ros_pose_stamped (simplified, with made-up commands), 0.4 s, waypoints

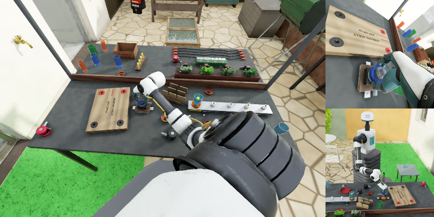R 519 -318 884, 0 -1 -100, 95 30 0, 46, tips 15 16 125, 24 77 125, 6 78 126, -10 42 56, -22 42 51. Base. Head -43 54. Camera 45 -54 1530, 43 -40 -81, -68 -73 0
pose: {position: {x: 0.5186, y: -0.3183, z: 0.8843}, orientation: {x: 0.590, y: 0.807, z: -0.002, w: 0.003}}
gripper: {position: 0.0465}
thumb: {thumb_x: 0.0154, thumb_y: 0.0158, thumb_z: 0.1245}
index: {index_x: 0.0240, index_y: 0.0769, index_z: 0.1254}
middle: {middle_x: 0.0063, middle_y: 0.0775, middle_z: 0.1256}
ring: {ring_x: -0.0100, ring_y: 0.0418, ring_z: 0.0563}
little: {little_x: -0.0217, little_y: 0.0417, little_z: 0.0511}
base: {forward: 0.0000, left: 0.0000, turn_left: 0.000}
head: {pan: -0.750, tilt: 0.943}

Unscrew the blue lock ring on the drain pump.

pose: {position: {x: 0.5187, y: -0.3191, z: 0.8846}, orientation: {x: 0.197, y: 0.980, z: -0.001, w: -0.001}}
gripper: {position: 0.0316}
thumb: {thumb_x: 0.0141, thumb_y: 0.0336, thumb_z: 0.1216}
index: {index_x: 0.0233, index_y: 0.0681, index_z: 0.1242}
middle: {middle_x: 0.0063, middle_y: 0.0675, middle_z: 0.1233}
ring: {ring_x: -0.0104, ring_y: 0.0415, ring_z: 0.0566}
little: {little_x: -0.0210, little_y: 0.0409, little_z: 0.0517}
base: {forward: -0.0001, left: -0.0001, turn_left: 0.000}
